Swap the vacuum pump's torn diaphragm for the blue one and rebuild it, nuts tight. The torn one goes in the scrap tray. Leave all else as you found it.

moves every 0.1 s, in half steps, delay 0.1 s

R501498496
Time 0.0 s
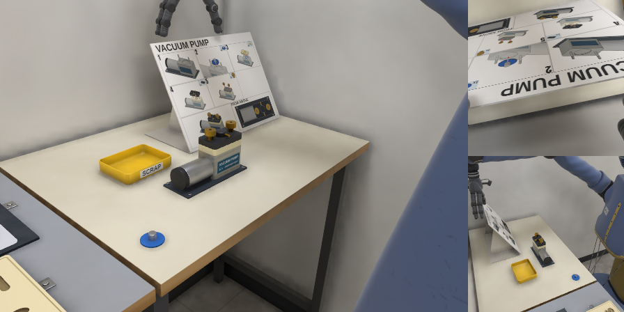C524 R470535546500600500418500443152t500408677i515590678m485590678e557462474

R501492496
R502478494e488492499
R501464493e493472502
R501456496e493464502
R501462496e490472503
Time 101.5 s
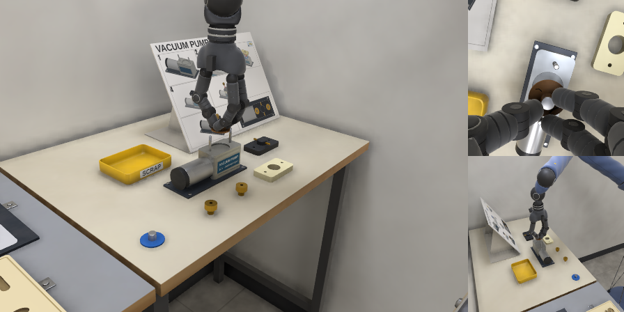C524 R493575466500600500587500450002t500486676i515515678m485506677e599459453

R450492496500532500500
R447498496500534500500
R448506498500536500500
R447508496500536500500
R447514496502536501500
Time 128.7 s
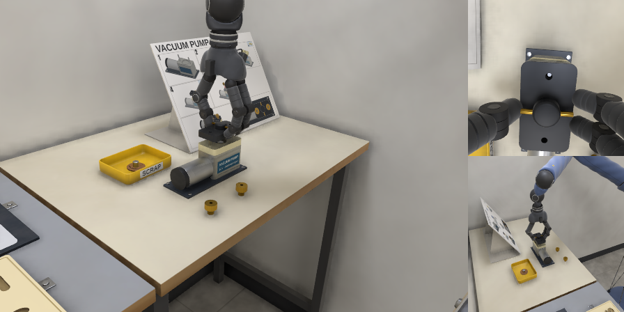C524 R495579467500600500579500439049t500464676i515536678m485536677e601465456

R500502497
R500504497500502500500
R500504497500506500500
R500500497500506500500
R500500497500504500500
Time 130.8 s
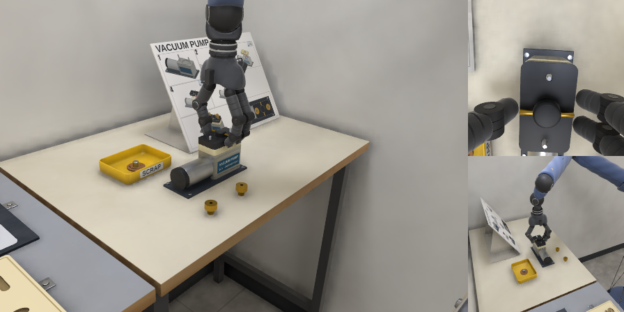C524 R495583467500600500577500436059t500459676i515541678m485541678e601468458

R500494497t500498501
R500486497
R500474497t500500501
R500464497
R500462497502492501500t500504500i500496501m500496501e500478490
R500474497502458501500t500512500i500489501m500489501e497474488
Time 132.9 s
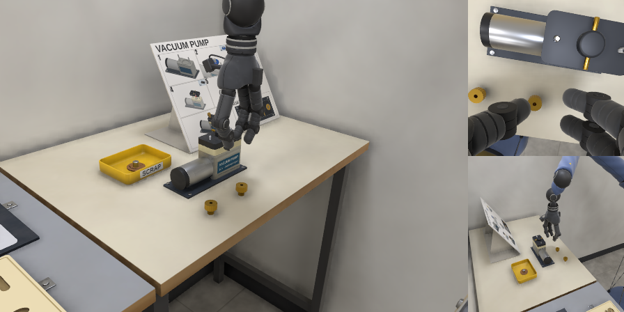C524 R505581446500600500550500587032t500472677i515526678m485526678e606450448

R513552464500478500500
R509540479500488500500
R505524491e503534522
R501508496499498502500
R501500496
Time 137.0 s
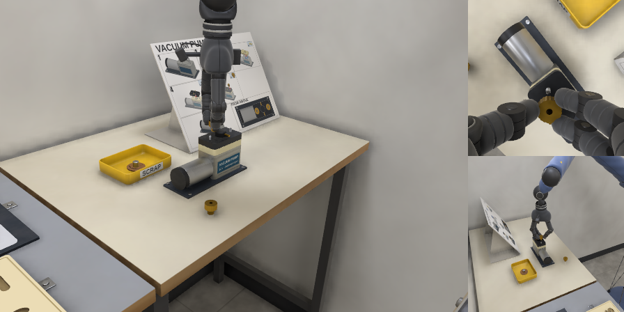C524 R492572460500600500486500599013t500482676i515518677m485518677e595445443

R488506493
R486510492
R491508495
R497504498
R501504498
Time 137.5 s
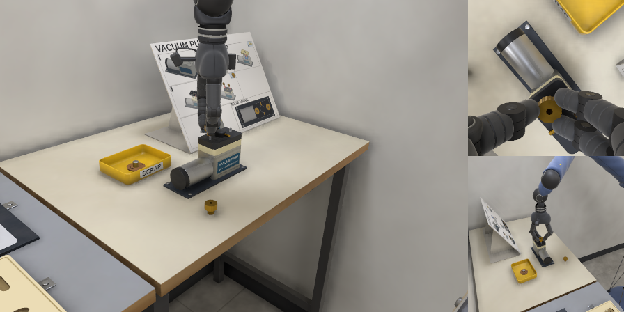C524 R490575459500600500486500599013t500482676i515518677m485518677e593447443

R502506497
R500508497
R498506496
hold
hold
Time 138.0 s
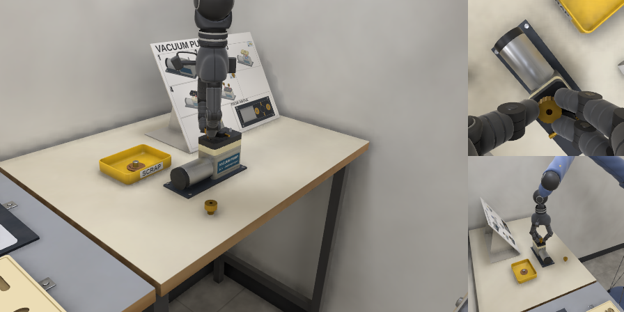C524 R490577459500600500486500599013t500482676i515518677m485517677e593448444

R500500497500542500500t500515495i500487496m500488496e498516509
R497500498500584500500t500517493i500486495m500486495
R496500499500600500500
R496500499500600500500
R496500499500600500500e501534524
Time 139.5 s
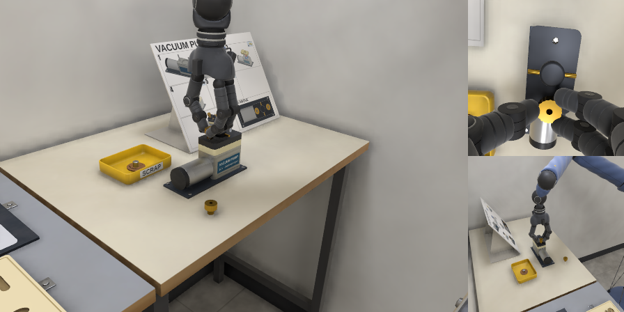C524 R489577461500600500567500425012t500482676i515518677m485517677e596468457

R501500498500596500500
R502500497500596500500e502528514
R502500497500594500500
R502500497500590500500e501520508
R502500497500588500500e500494497
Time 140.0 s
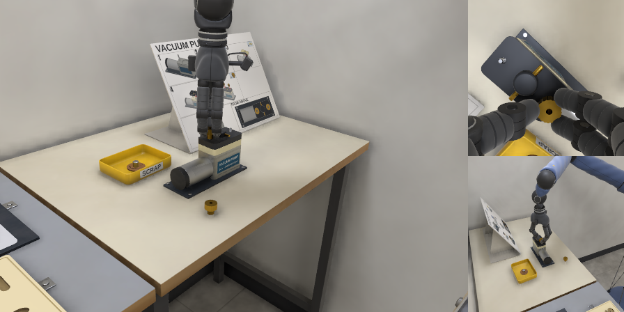C524 R490577461500600500484500401012t500482676i515518677m485517677e597474460

R501500496500588500500e498492496
R502500494500588500500
R502500494500586500500
R499500494500586500500e497502500
R501500493500590500500e495486493
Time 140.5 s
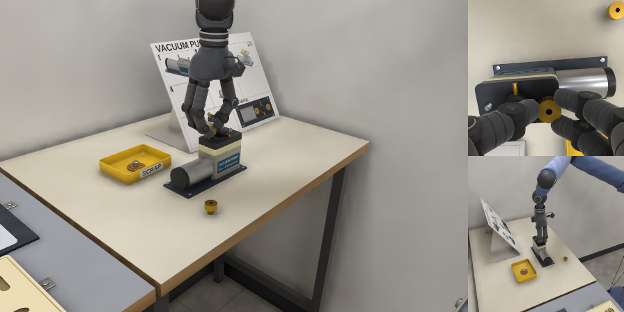C524 R490577461500600500416500446012t500482676i515518677m485516677e598473460

R501500493500592500500
R499498494500592500500e498520509
R499500494500590500500e497498498
R498500493500588500500e497490495
R498498493500592500500
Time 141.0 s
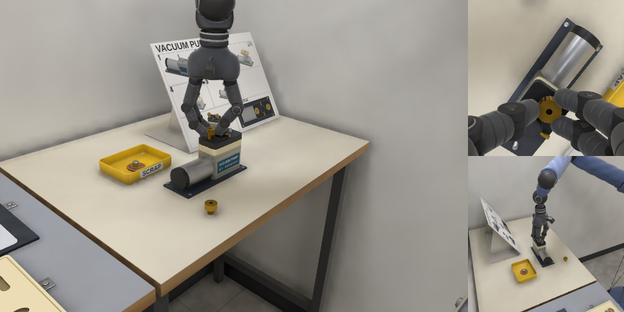C524 R491577460500600500404500529012t500482676i515517677m485516677e598472459

R498498493500592500500e500520510
R497500495502562501500
hold
R498498496500504500500
hold
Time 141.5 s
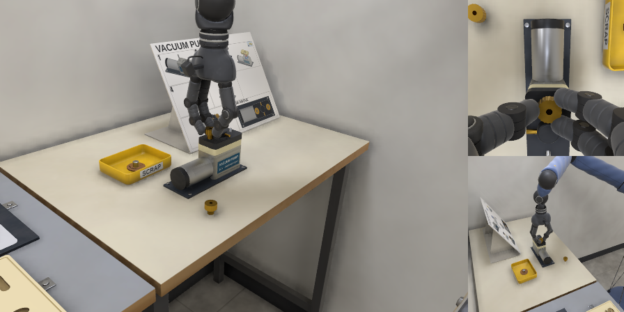C524 R490577460500600500428500569012t500482676i515517677m485516677e598474460

Rt500515494i500488496m500489496
Rt500506498i500495499m500495499e498498499
Rt500499500i500501500m500501500e498488493
R498496496t500498500i500502500m500502500e499484492
R498494496500496500500t500497500i500503500m500503500e499482492
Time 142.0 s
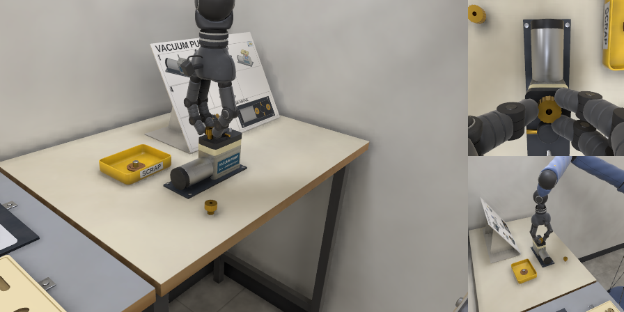C524 R490577460500600500428500569016t500480676i515519678m485518678e597471459

R500492497500464500500t500497500i500504500m500504500e499482492
R501492498500426500500t500497500e500480490
R501494498500408500500e499480489
R500494500500404500500m500502500
R500496500500404500500t500499500i500501500m500502500e496480489
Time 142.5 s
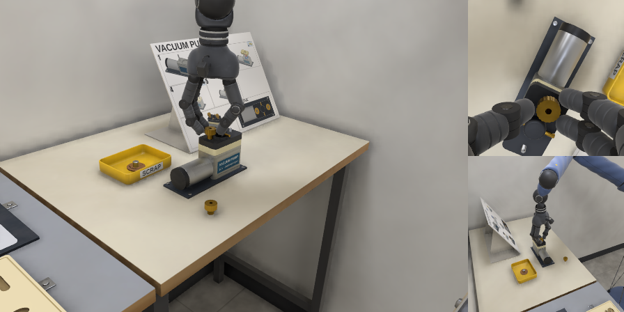C524 R490576460500600500401500511024t500476676i515523678m485522678e597465456

R499496502500404500500t500498500
R500494500501404498500
R498496499501404498500e491478485
R498496499500406500500
R497496498500410500500
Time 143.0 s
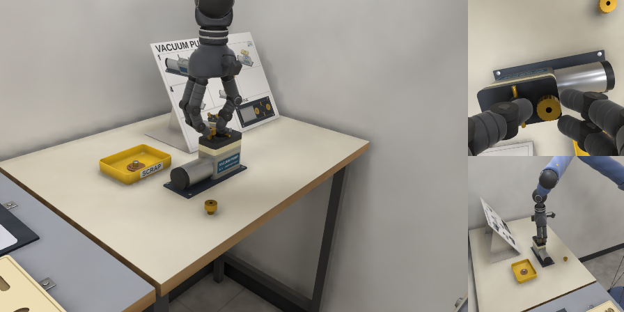C524 R490575461500600500431500428027t500475676i515524678m485524678e596458452

R498498499500412500500
R497496498500410500500
R498496499500406500500
R497498498500404500500
R498498496500404500500e486476479
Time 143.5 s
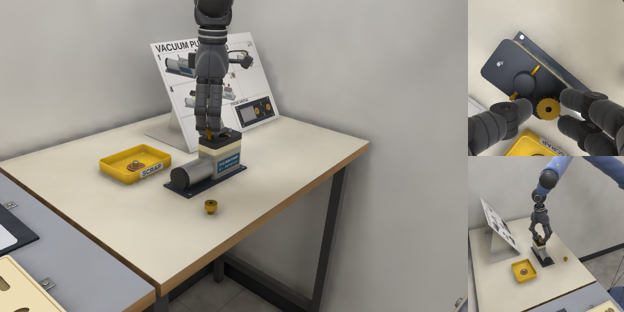C524 R490576461500600500512500401027t500474676i515524678m485524678e594453448

R497496495500404500500
R497496495502404501500
R498498496502402501500e486474479
R500498497500400500500
R498496496500400500500
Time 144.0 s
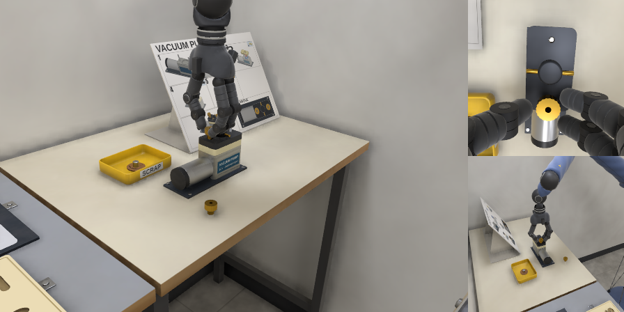C524 R489576461500600500588500452027t500474676i515524678m485524678e591444441

R498498493500400500500e482472471
R499496494500398500500
R499496494500398500500
R501498496500400500500
R502500497500400500500e481474470
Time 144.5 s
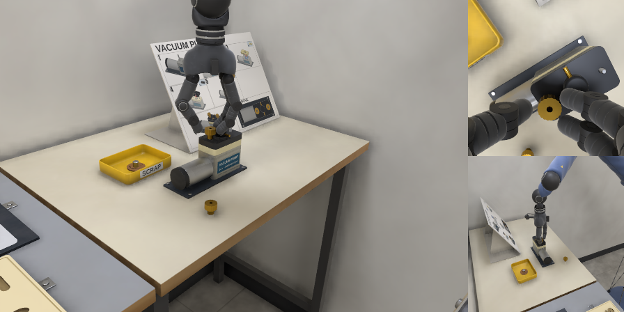C524 R489576460501600500589499545027t500474676i515524678m485524678e586436432

R502500494500402500500
R502498494500406500500
R501498496500408500500t500502500i500499500m500499500e490490484
R501498498499408502500t500507498i500494499m500494499e497500498
R502500497500422500500t500506500i500495500m500496500e502506507
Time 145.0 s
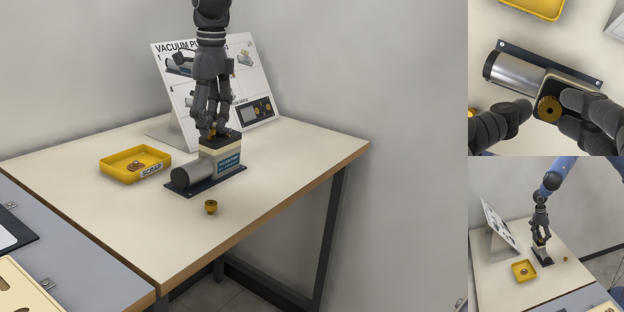C524 R489576459500600500519500598023t500477676i515522678m485522678e583431425

R501500498500460500500m500496500
R500500497500490500500t500499502i500501501m500497501e504514518
Rt500503499i500497499m500497499e503514515
Rt500511495i500491497m500493497
Rm500493497
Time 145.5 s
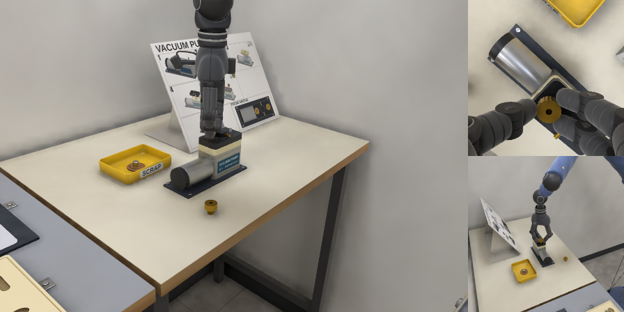C524 R490577460500600500501500600015t500480676i515518678m485518677e584432427

R498496496500516500500e509520525
R498496496500556500500m500492497e522542550
R498496499500588500500t500511496i500491497m500490496
R498496499500600500500t500513495i500489496m500488496
R497496498500602500500t500515494m500488496
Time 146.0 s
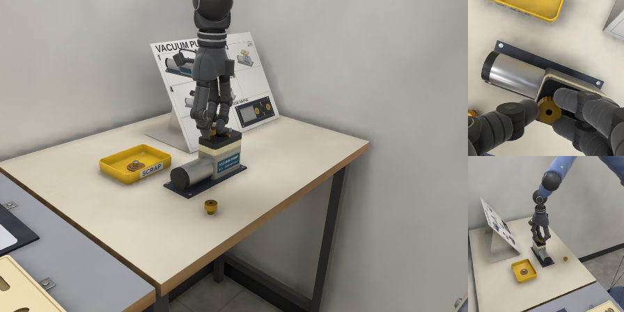C524 R489577460500600500555500584013t500481675i515517677m485518677e589440436

R497494498500602500500i500489496
R498496499500602500500t500516493i500488495m500486495
R498496499501602498500e505532527
R498494499501600498500
R498494499500598500500
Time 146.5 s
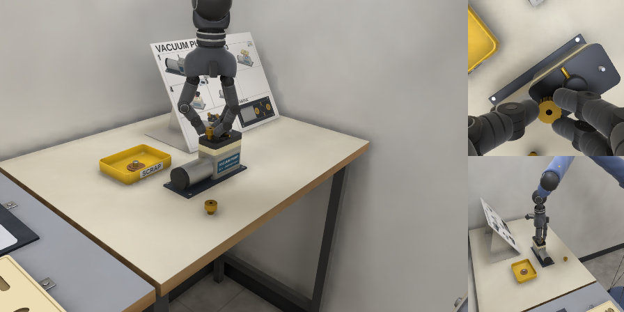C524 R489577460500600500600500502013t500482675i515517677m485517677e592449445

R501494498500598500500e509532525
R501494498502596501500
R501494498502596501500
R501494498500598500500e502530520
R501494498500596500500
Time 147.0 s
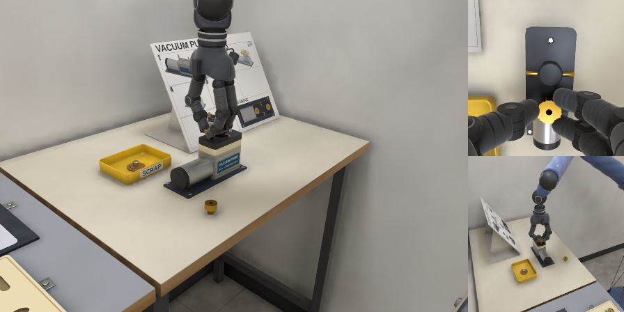C524 R489577461500600500560500420013t500482675i515516677m485517677e595457451

R500494497500596500500
R500494497500598500500e502530517
R501494496500596500500
R501494496500596500500
R501494496500596500500e500526516
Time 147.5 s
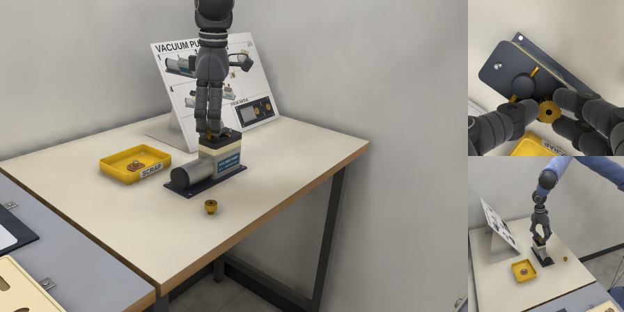C524 R490577461500600500473500404013t500482675i515516677m485517677e597465456

R501494496500596500500
R501494496500596500500e500526513
R501494496500598500500
R499494494500596500500e501524511
R499494494500594500500
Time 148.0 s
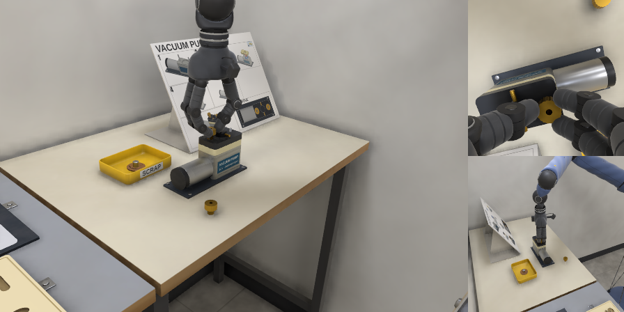C524 R490577460500600500407500464013t500482675i515516677m485517677e598471459

R499494494500592500500
R498494496500588500500e498506503
R498494496500586500500e496484492
R499494494502588501500
R498494496502590501500e501512506
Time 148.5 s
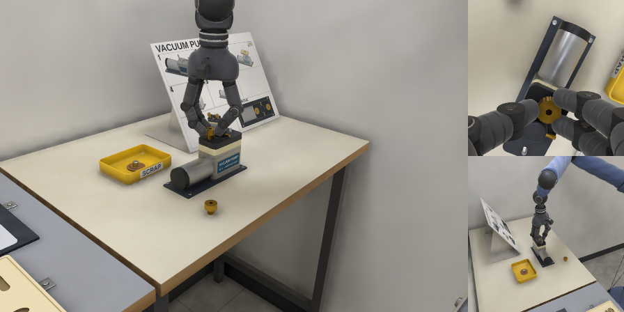C524 R490577460500600500412500547013t500482675i515516677m485517678e598472459

R498494496500560500500
hold
R500494497
R500494497500500500500
hold
Rt500513495i500491496m500488495
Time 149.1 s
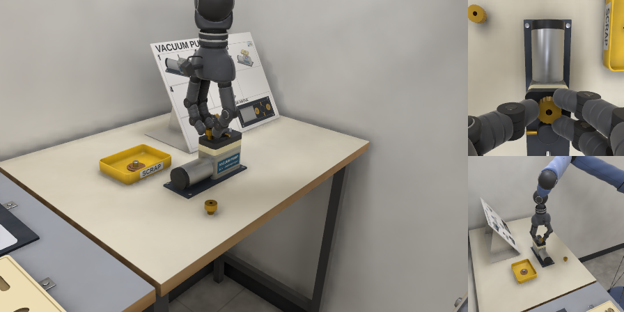C524 R490577460500600500427500569013t500482675i515516677m485517678e597473460

Rt500505499i500496499m500496499e500496497
R500492497t500499500i500501500m500501500e498486493
Rt500498500i500502500m500502500e499482492
R500492497500496500500t500497500i500503500m500503500e499482492
R501492498500462500500i500503500m500503500e499482492
R501496498500424500500e497480490
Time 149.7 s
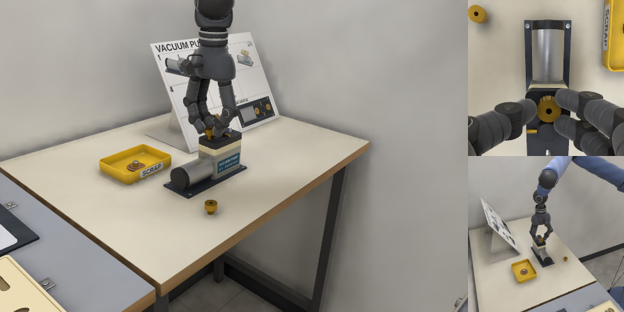C524 R490576460500600500424500565019t500478676i515519677m485520678e597468457

R501496498500408500500i500502500m500502500
R500496500500404500500t500498500i500502500m500502500e497480488
R500496500500404500500i500503500
R498494499500404500500t500498500
R500496500501404498500m500501500e491478485
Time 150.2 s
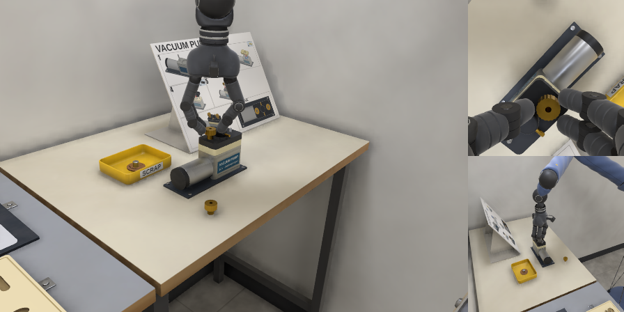C524 R490576460500600500402500482025t500476676i515523677m485523678e597461454

R498496499501402498500t500499500
R497496498500406500500
R498498499500412500500
R498498499500414500500
R498498499500410500500
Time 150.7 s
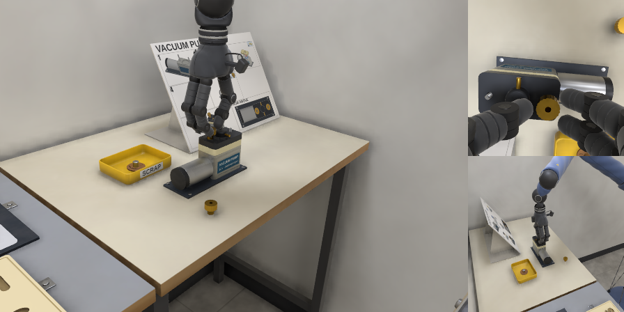C524 R490575461500600500453500412026t500475676i515524678m485524678e595456450

R497498498500406500500
R497496498500404500500e488474480
R495496496500404500500
R498496496502404501500
R498498496500402500500e487474477
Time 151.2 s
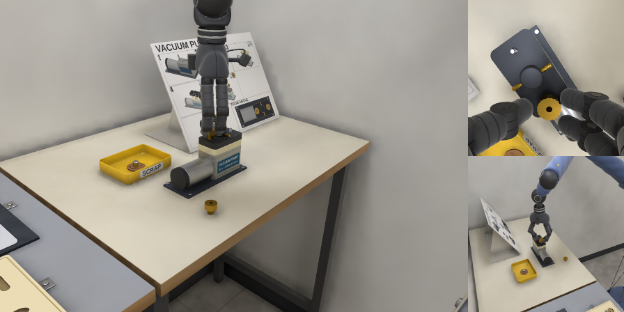C524 R489576461500600500540500409027t500475676i515524678m485524678e593449444

R498496496500402500500
R498496496500400500500
R499498494500400500500e484472472
R499498494502400501500
R499496494502398501500
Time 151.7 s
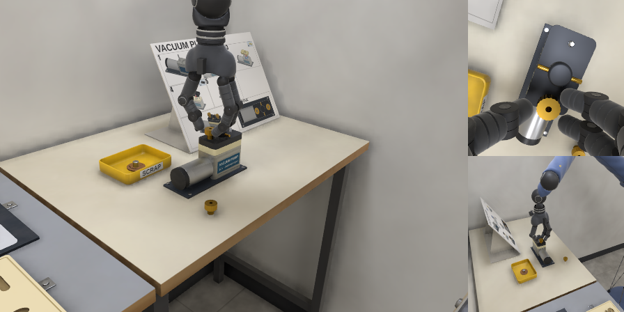C524 R489576461500600500598500480027t500475676i515524678m485524678e588440436

R501496496500398500500
R501498496500398500500e479474468
R502500494500400500500
R502498494500402500500
R501498496500406500500m500499500
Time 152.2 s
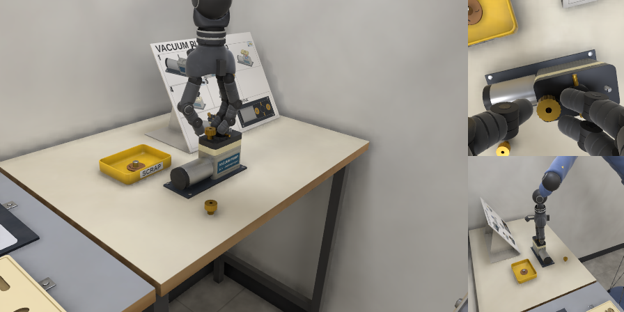C524 R489576460500600500571500570027t500475676i515524678m485524678e584432427

R501498498500408500500t500502500i500499500m500498500e491496493
R502500497500408500500t500508498i500495499m500493498e498506506
R502500497500426500500t500504500i500493500m500495500e501510511
R500500497500464500500t500503501i500497501m500496501e503514515
Rt500497501i500497501m500502501
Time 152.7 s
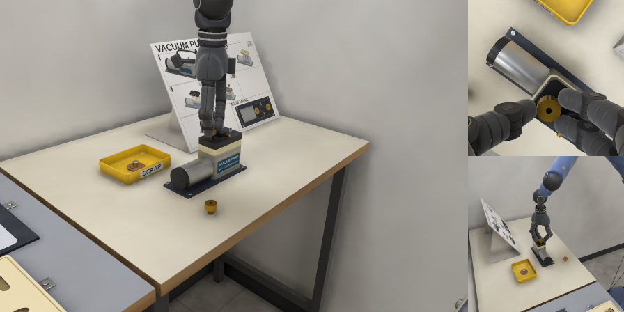C524 R490576460500600500502500600018t500479676i515519677m485519678e584431426

R500498497500500500500t500503499i500498499m500498499
Rt500510496i500493497m500493497
Rt500513495i500492496m500490496e500508510
R498498496500520500500t500509497i500494498m500493498e511528534
R497496498500560500500t500510496i500492497m500492497e522546553
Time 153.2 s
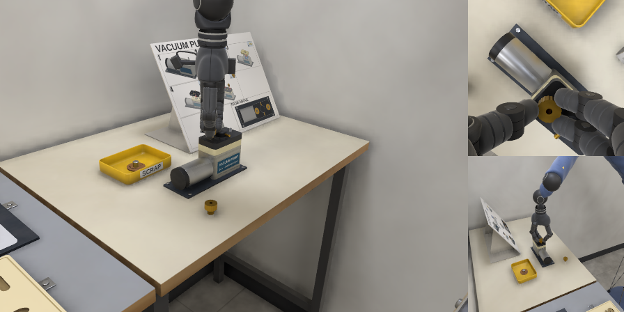C524 R490577459500600500507500600014t500482675i515518677m485518677e585434430

R498496499500590500500t500511495i500490496m500490496
R497496498500602500500t500513494i500489496m500489496
R497496498500604500500t500516494i500488496m500489496
R497496500501602498500t500515494
R497496500501600498500e503532528
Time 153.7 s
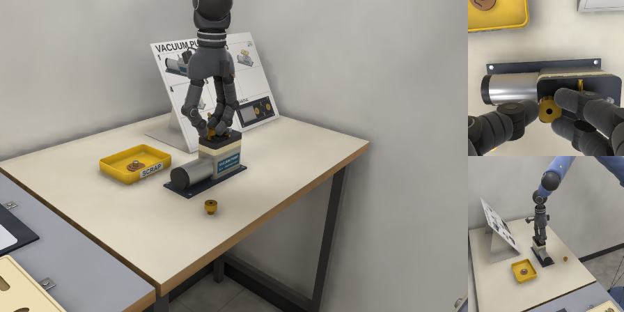C524 R489577460500600500584500554013t500482675i515517677m485517677e590444441

R498496499502600501500
R500496500502600501500
R500496500500598500500e506534525
R500494500500598500500
R500496500500598500500
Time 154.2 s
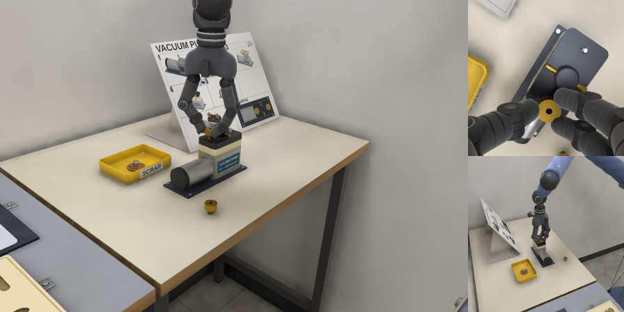C524 R489577461500600500593500463013t500482676i515517677m485517677e593452447

R501496498500596500500e504530521
R501494498500596500500
R501494498500596500500
R501494498500596500500e504530518
R502496497500596500500
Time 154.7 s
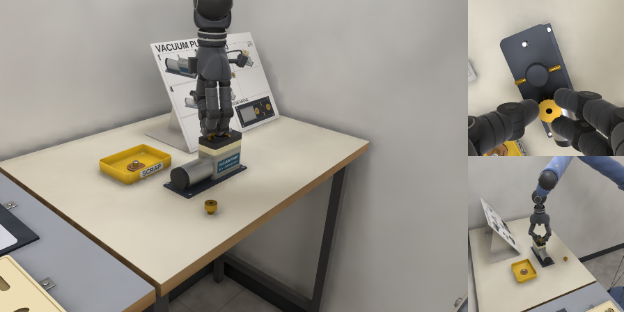C524 R489577461500600500526500403013t500482675i515517677m485517677e596460453

R502494497500596500500e503526515
R502494497500598500500
R501494496500598500500
R502494494500596500500e500526513
R502496494500596500500
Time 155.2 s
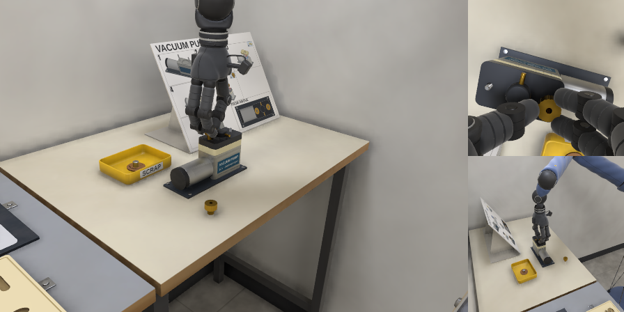C524 R490577461500600500438500421013t500482676i515517677m485516677e597467457

R502494494500596500500
R499494494500594500500e499522512
R499496494500594500500
R499494494500592500500
R499494494500588500500e498516506
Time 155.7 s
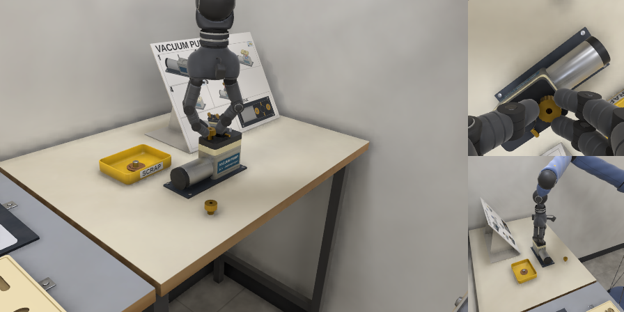C524 R491577460500600500400500500013t500481676i515517677m485516677e598474460

R498494493500586500500e495488493
R498494493500590500500e497490495
R498494493500588500500
R498494496500554500500
R498494496500518500500
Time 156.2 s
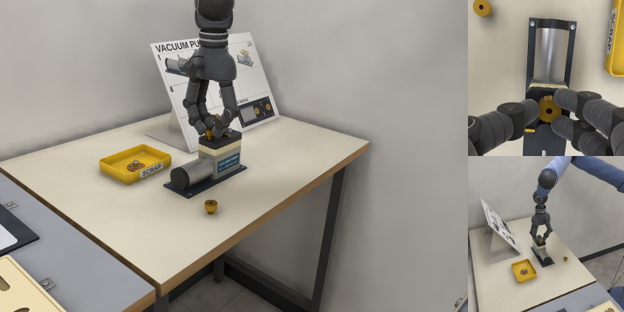C524 R490577460501600500426500568013t500481676i515517677m485516677e597474460

R498494496
hold
Rt500512495i500491496m500492497
Rt500504499i500497499m500497499e501490496
R498492496t500499500i500501500m500501500e499480492
Rt500498500i500502500m500502500e499476489
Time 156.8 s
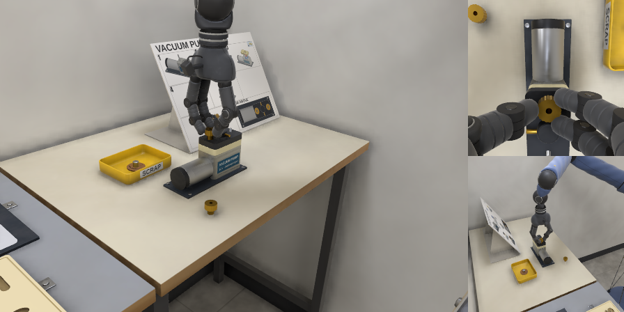C524 R490577460501600500427500569015t500480676i515518678m485517677e597471459

R500492497500494500500t500497500i500503500m500503500e500480490
R501494498500458500500i500503500m500503500e502482491
R501496498500422500500t500498500
R501496498500406500500e499480489
R500496500500404500500t500499500i500502500m500502500
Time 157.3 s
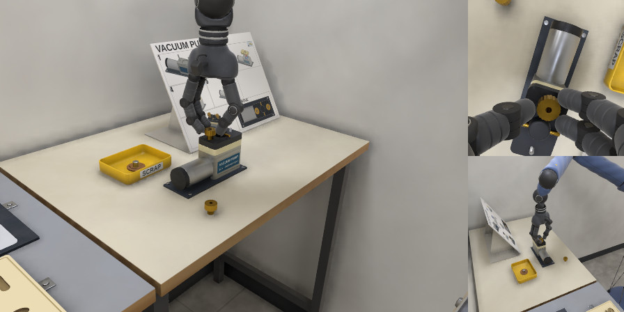C524 R490576460500600500403500525022t500477676i515522678m485521678e597465456

R500494500500404500500t500498500m500502500e497480488
R500496500500404500500i500502500
R500498500500404500500e493478487
R498496499500404500500m500501500
R497496498500406500500e492490494
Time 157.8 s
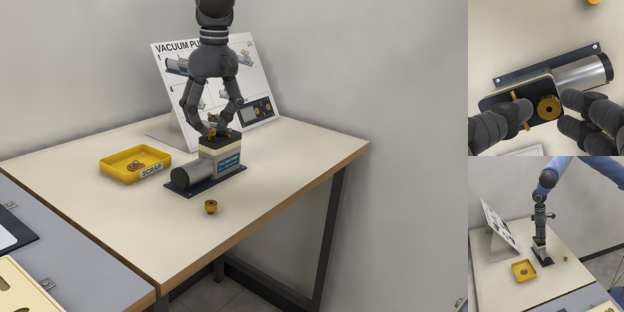C524 R490575461500600500421500438026t500475676i515524678m485523678e596458451

R498498499501412498500
R497498500502412501500
R497496498500410500500
R498496496500406500500e488476480
R495498496500404500500
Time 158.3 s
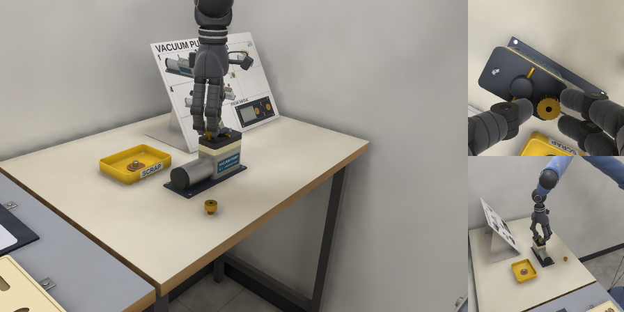C524 R490576461500600500497500400026t500475676i515524678m485524678e594453448

R497496498500404500500
R498498496500404500500e488474480
R498498496502404501500
R498496496502402501500
R498496496500400500500e484474472
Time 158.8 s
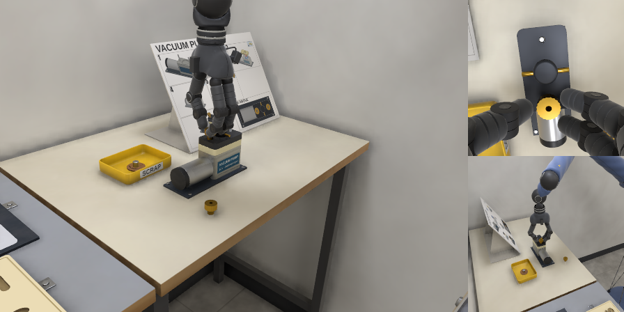C524 R489576461500600500579500438026t500475676i515524678m485524678e591445442

R499496494500398500500
R499496494500398500500
R501496496500400500500e482472471
R501498496500400500500
R499498494500398500500
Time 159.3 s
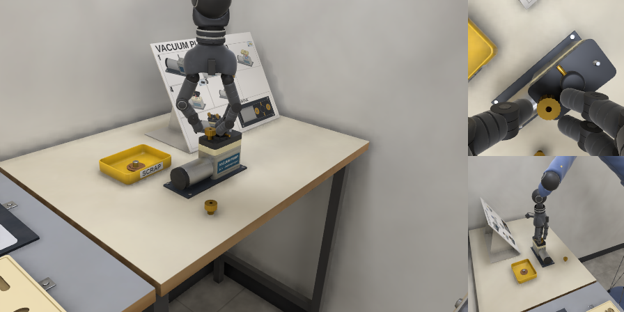C524 R489575460500600500595500530026t500475676i515524678m485524678e586436432

R501500493500398500500
R502498494500402500500e481476470
R502498497500406500500t500501500i500499500m500499500e486484479
R502498497500408500500t500502500i500498500m500498500e494498495
R502500497500408500500t500500501i500500501m500500501e499506504
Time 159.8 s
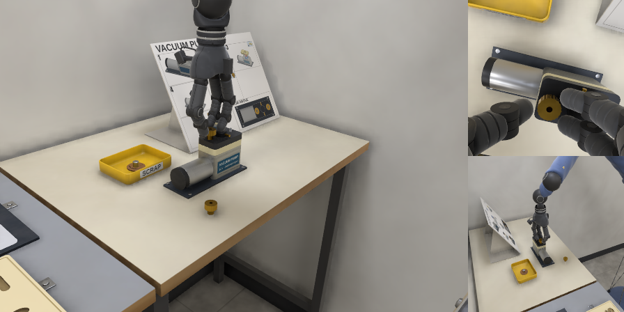C524 R489576459501600500532500595025t500476676i515523678m485523678e583430425

R501500498500430500500t500504500i500496500m500496500e503510510
R500500497500468500500t500504500i500495500m500495500
R500500497t500505500i500494500e502514517
R500498497500500500500t500504500i500495500m500495500
Rt500502499i500498499m500498499
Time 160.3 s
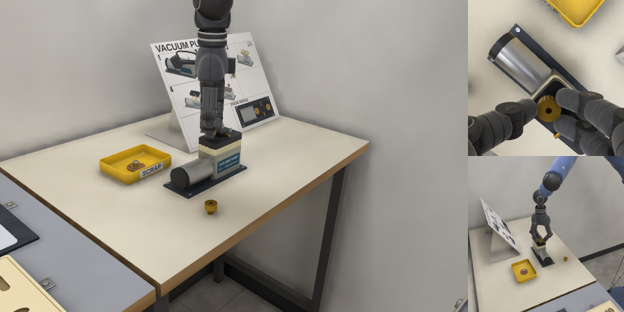C524 R490576460500600500500500600016t500480677i515519679m485519678e584432427

Rt500509496i500493497m500493497
R498498496500524500500t500516493i500488495m500488495e512528533
R498496496500564500500t500518492i500486494m500486495e523546554
R498496499500592500500t500517493i500485495m500485495
R497496498500602500500i500485495
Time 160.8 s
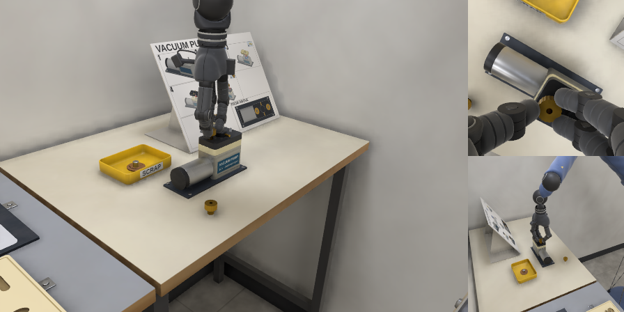C524 R489577460500600500541500591013t500482676i515517677m485517677e588439435

R497496498500604500500i500486495m500487495
R498496499502602501500e506534531
R498496499500602500500
R498496499500602500500
R498496499500600500500
